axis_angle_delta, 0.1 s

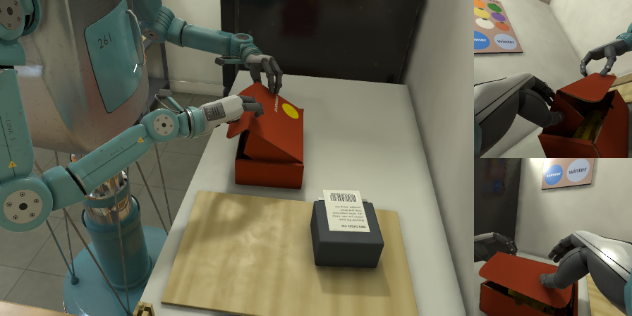R 411 15 164, 33 73 -60, 84 5 53, 39, tips 15 20 124, 21 74 125, 4 74 125. L 444 185 130, 33 -72 -61, -53 39 -75, 27, tips 15 -29 124, 21 -72 126, 4 -70 125. Base. Camera 549 -770 675, -15 76 -63, 98 19 -1

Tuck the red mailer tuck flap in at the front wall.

right position: 0.1 0.0 -0.2; rotation: 0.20 -0.95 0.22 0.3; gripper: 4.0; thumb: -0.1 0.0 0.0; index: 0.0 0.0 0.0; middle: 0.0 -0.1 0.0
left position: 1.3 1.2 2.0; rotation: 0.87 0.04 -0.49 4.1; gripper: 3.1; thumb: 0.0 0.2 0.0; index: 0.0 -0.3 0.0; middle: 0.0 -0.3 0.0
base: 0.0 0.0 0.0
